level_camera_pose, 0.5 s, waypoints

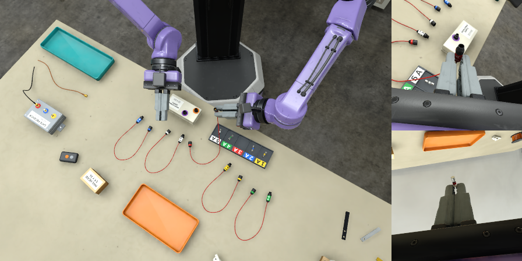R -139 781 337, -7 40 -91, 99 -6 -10, 4. L 25 846 375, -82 52 24, 17 -18 97, 9. Camera 955, -5 93 35, 100 6 0
R465695334493540409599494490004 L506712344418552524517482597009

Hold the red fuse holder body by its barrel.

R498694342502519402600499502000 L508710348408537513496458591000
